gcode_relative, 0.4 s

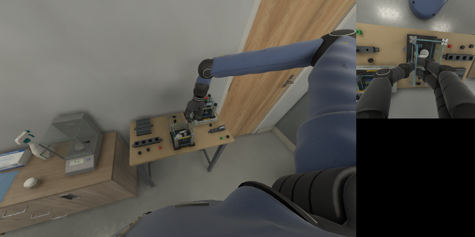R 641 -249 236, 2 13 -99, -1 99 13, 0, tips 0 -12 176, 15 8 177, -15 8 177. Base. Head -14 48. Camera 133 -27 858, 65 -16 -75, -25 -97 0

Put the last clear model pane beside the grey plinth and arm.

G91 G1 X0.0 Y0.1 Z-23.0 A0.0 B0.0 C0.0 S0.1
